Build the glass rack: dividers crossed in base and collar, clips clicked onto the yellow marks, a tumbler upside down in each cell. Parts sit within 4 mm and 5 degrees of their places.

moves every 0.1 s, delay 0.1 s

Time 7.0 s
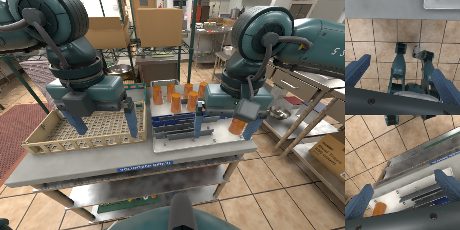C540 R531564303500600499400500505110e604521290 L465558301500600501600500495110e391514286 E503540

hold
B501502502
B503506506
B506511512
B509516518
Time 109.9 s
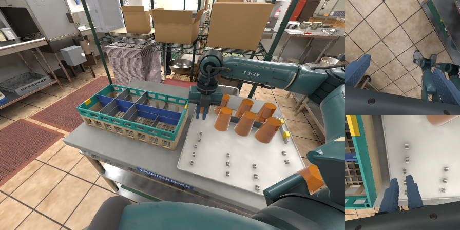C542 R532592345500600499599500483015e600541314 L370568273500600501594500534110e369535200 E480542

hold
hold
hold
hold
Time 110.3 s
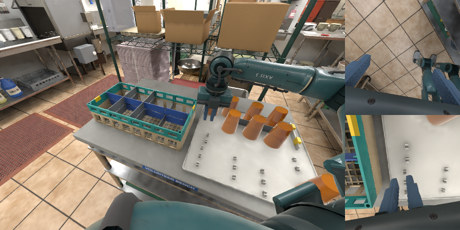C542 R536592344500600499598500479015e603541311 L372568278500600501595500530110e368535205 E482542

hold
R505500501500498500505
R511499502500495500500
R519498504500491500500
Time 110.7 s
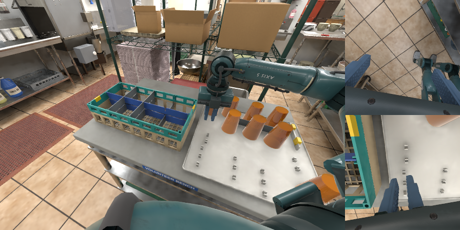C542 R538592344500600499598500481020e604541310 L372568278500600501595500530110e368535205 E482542

R525498506500487500500
R531498508500484500500
R535498508500483500500
R536498508501482500500
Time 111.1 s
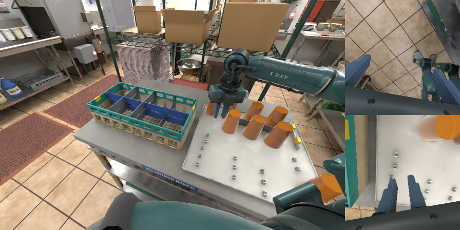C542 R549591347500600499600500502020e610541305 L372568278500600501595500530110e368535205 E482542

R537497508501481499500
R537497509500481499500
R537497509500482500500
R536498508500482500500
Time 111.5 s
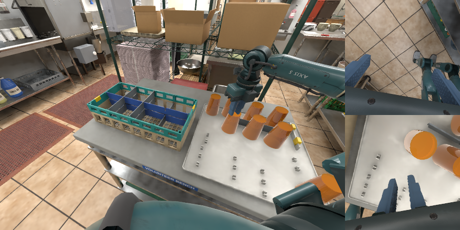C542 R566590351500600500596500529020e616541297 L372568278500600501595500530110e368535205 E482542

R535497508500481500500
R536497509500481499500
R537497509501481499500
R537498508501482500500
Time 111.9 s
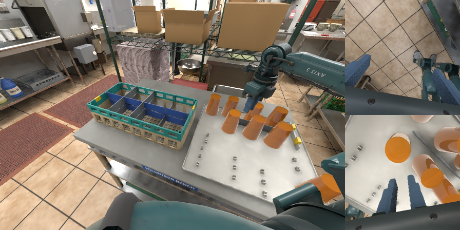C542 R581589354500600500584500554020e620540291 L372568278500600501595500530110e368535205 E482542

R537498508500482500500
R536500508500481500500
R535503508500481499500
R531507508501482499500
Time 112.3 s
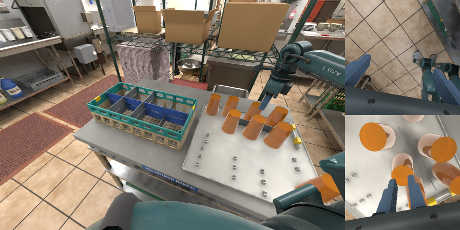C542 R597589358500600500566500575020e622540288 L372568278500600501595500530110e368535205 E482542

R527509507501482500500
R521511505500484500500
R517513504500487499500
R514518504500492499500
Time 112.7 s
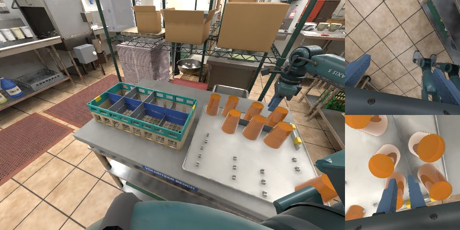C542 R608593361499600500545500589020e623541287 L372568278500600501595500530110e368535205 E482542

R514523503500496500500
R511530503
R508534503
R504529502
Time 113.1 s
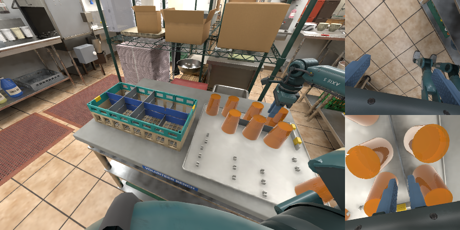C542 R614604362500600500540500592020e622542288 L372568278500600501595500530110e368535205 E482542

R501520501
R500509500
hold
hold
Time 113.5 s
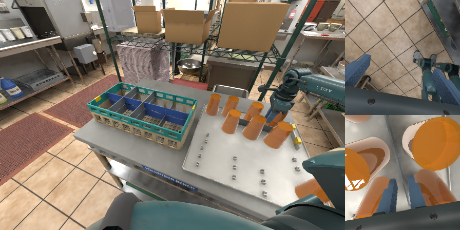C542 R614611362499600500540500592020e621544289 L372568278500600501595500530110e368535205 E482542

R500500500
R499501500
R496505501
R493510503e498499505
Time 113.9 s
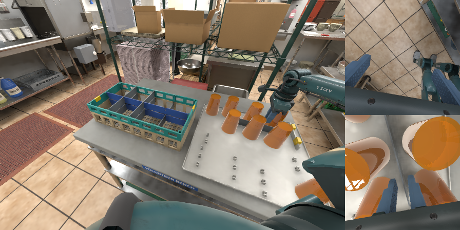C542 R614612362500600500540500592020e622544289 L372568278500600501595500530110e368535205 E482542

R495516503500499499500
R498518502
R500519500
R500515500
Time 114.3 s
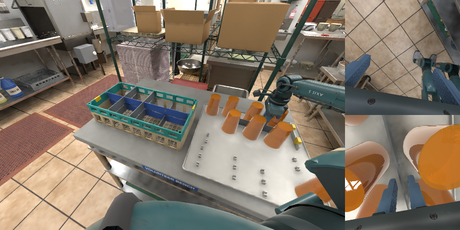C542 R612619363500600500539499592020e620544291 L372568278500600501595500530110e368535205 E482542

R500509500
hold
hold
R500500500500500500480
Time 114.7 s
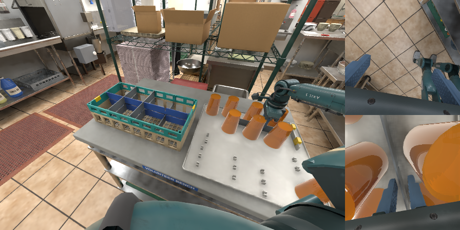C542 R612622363500600500539500592020e620545292 L372568278500600501595500530110e368535205 E482542

hold
hold
hold
hold
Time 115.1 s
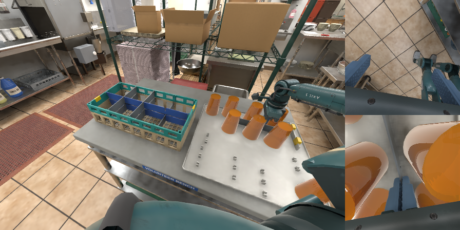C542 R612622363500600500539500592002e620545292 L372568278500600501595500530110e368535205 E482542

hold
hold
hold
R500492500
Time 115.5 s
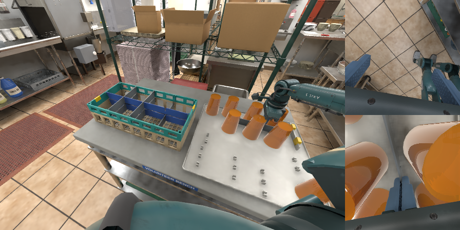C542 R612622363500600500539500592002e620545292 L372568278500600501595500530110e368535205 E482542

R500483500
R500472499
R498462499
R494454500
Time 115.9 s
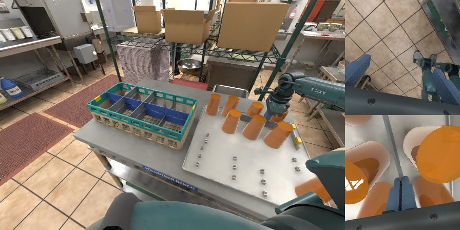C542 R612613363500600501539499592002e621544290 L372568278500600501595500530110e368535205 E482542

R489450500
R485457500499502500500
R481467500499504500500
R476474501500509500500
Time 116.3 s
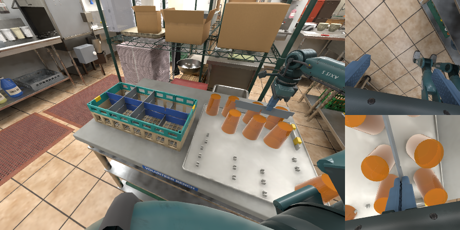C542 R607594363501600500541500591002e621541289 L372568278500600501595500530110e368535205 E482542

R471477501500514501500
R464481501500517501500
R458484502500518500500e490495514
R452488502500519500500e487494517
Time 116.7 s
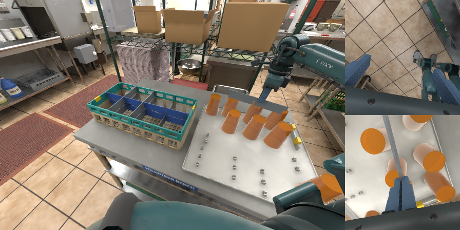C542 R593584364500600500559499580002e619540293 L372568278500600501595500530110e368535205 E482542

R449490502500519500500e485496520
R449491501499519500500e482497522
R448491501500519501500e480497523
R447491502500520501500e477495524
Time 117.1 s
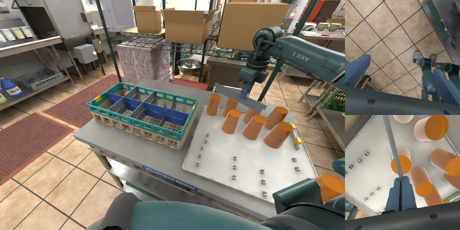C542 R571580364501600500580499560002e613538301 L372568278500600501595500530110e368535205 E482542

R449491502500519501500
R449490502500519500500
R447491501500519500500
R447491501500519501500
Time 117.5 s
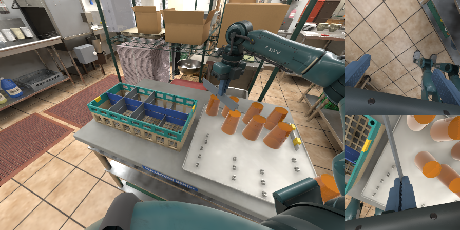C542 R548576365501600500594499535002e602537312 L372568278500600501595500530110e368536205 E482542

R449491501500519501500
R449490502500519500500
R448490502500519500500e461489516
R448491501500519500500
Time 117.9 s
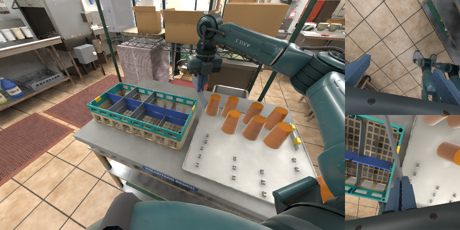C542 R525572365501600499600499507002e586534321 L372568278500600501595500530110e368535205 E482542

R450492501500519500500
R453496501500519501500
R458501502500519501500
R467507501500517500500
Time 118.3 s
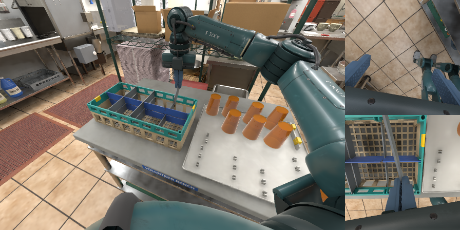C542 R504569366500600499598499478002e568530326 L372567278500600501595500530110e368535205 E482542

R475511501500514500500
R479517501501508500500
R481523501501503500500
R485532501
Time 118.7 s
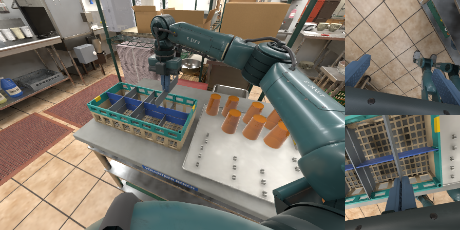C542 R493575366501600499592499462002e556531328 L372567278500600501595500530110e368535205 E482542

R490536501
R495531500
R499520500500500501500
R500510500
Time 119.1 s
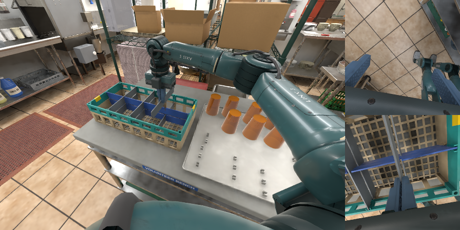C542 R489588366501600499592499462002e553537328 L372568278500600501595500530110e368535205 E482542

hold
R500500500
hold
hold
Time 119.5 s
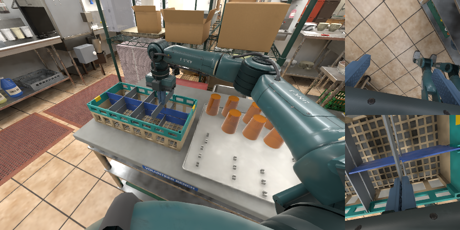C542 R489590366500600499592500462002e553539328 L372568278500600501595500530110e368535205 E482542

R501504500500500499500
R501508500
R501511499
R501512500
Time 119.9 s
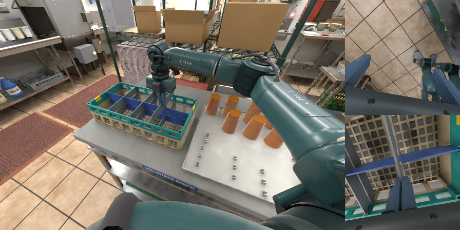C542 R490592366501600499592499462002e553540328 L372568278500600501595500530110e368535205 E482542

R500511500
R499509500
R499506500
R500502500
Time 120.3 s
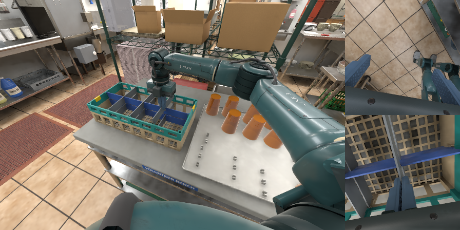C542 R490597366501600499592499462002e554542328 L372568278500600501595500530110e368535205 E482542

hold
hold
R500503500
R500507500
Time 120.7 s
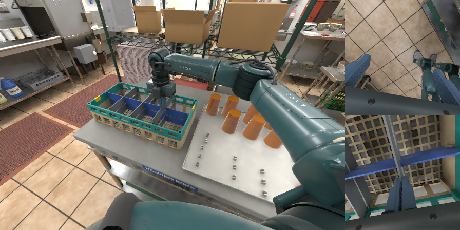C542 R490597366501600499592499462002e553542328 L372567278500600501595500530110e368535205 E482542

R500510500
R500511500
R500512500
R500511500
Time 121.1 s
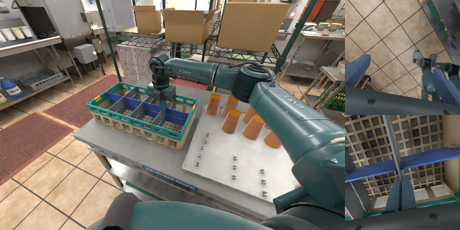C542 R490601366501600499592499462002e553544328 L372568278500600501595500530110e368535205 E482542

R500506500
R500502500501500501500
hold
hold
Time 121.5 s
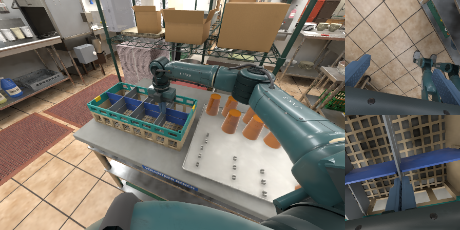C542 R490603366500600500592500462002e554545328 L372568278500600501595500530110e368535205 E482542

R500502500500500499513
hold
hold
hold
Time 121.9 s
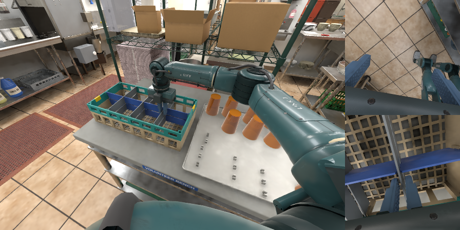C542 R490604366501600500592499462015e554546328 L372568278500600501595500530110e368535205 E482542

R500498500
R500492500
R501484500
R506473499
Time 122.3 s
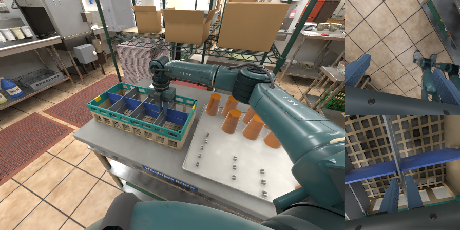C542 R490602366501600500592499462015e554545328 L372568278500600501595500530110e368535205 E482542

R512466498500500500515
R522466496
R532471494
R544481493
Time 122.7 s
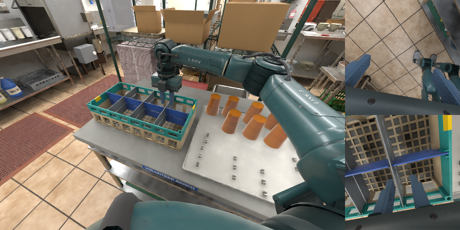C542 R497588365501600500592500462030e560539328 L372568278500600501595500530110e368535205 E482542

R551490491
R554498490
R555502491
R554503491
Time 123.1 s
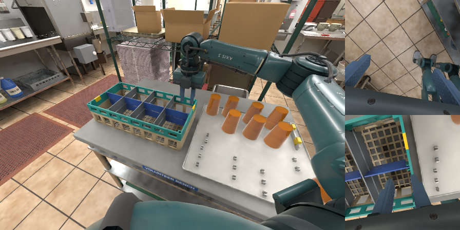C542 R519584361500600500592500462030e580537324 L372567278500600501595500530110e368535205 E482542

R554503491500499500500
R554504491
R554504491
R554503491
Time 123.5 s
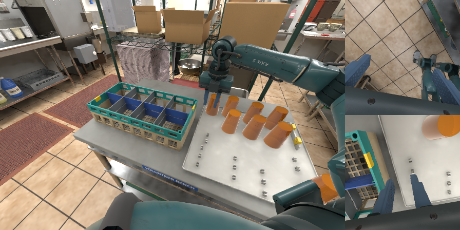C542 R543586357500600500593500462030e600539313 L372567278500600501595500530110e368535205 E482542

R555503490
R555503490
R555503491
R555503491
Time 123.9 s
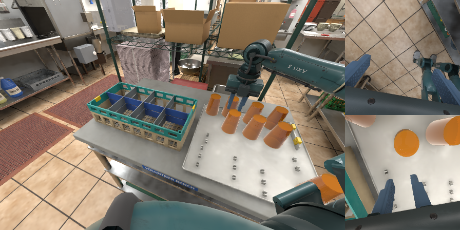C542 R566587353500600500593500462030e615540299 L372567278500600501595500530110e368535205 E482542

R555504491
R554504491500499499500
R554503491
R555503490
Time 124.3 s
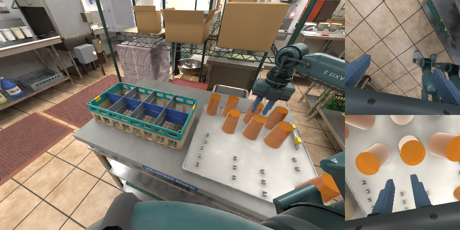C542 R590588349500600500593500463030e624540284 L372568278500600501595500530110e368535205 E482542

R555504490
R554503491
R554504491
R554507490e504502483 Le499500500
